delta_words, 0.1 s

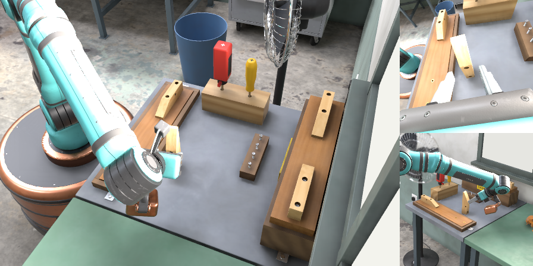R -103 695 575, 16 64 75, 98 0 -22, 50. Camera 800, -3 73 68, 100 3 0

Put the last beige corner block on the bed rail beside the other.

R right 1 down 6 away 8 tipaway 0
